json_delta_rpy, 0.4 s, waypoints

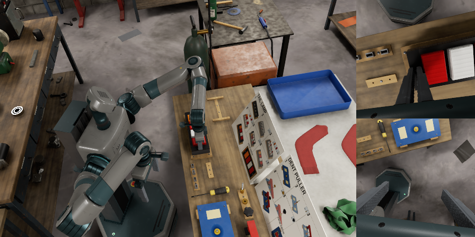R 417 -299 446, 0 0 -100, 0 -100 0, 128. L 488 173 76, 0 0 -100, -31 95 0, 7. Base. Camera 805 -856 1541, -25 62 -75, 96 26 -11

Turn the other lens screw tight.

{"right": {"position": {"x": -0.2, "y": -0.1, "z": -0.1}, "rotation": {"roll": 0.0, "pitch": 0.1, "yaw": 0.0}}, "left": {"position": {"x": 0.1, "y": -0.5, "z": 0.2}, "rotation": {"roll": 0.0, "pitch": 0.0, "yaw": -56.6}, "grip": 0.00}}
